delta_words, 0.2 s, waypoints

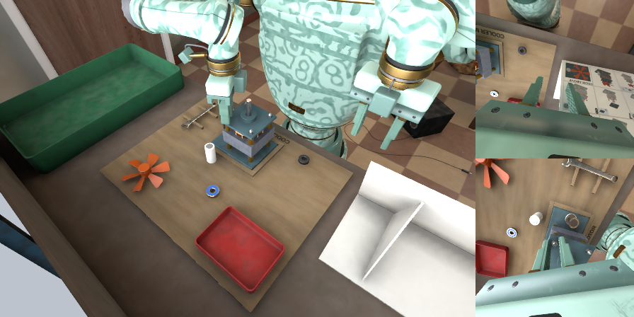R -39 424 493, 0 100 -1, 19 1 98, 18. L 234 365 359, -1 100 -1, 76 0 -65, 46. Base. Camera 1375, -2 76 65, 100 3 0

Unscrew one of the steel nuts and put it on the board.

R right 0 tipaway 0 close 18 L right 0 B500500500
